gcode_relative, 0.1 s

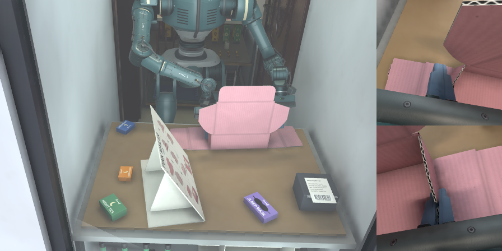R 520 19 830, 50 0 -86, 0 -100 0, 3. L 562 304 905, 59 0 -81, 0 -100 0, 0. Base. Camera 1785 -224 1769, -82 10 -57, 10 99 4

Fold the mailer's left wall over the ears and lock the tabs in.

T1 G91 G1 X0.0 Y0.0 Z0.0 A0.0 B0.0 C0.0 S0.0
T2 G91 G1 X-6.7 Y-6.0 Z-4.9 A0.0 B2.7 C0.0 S0.5
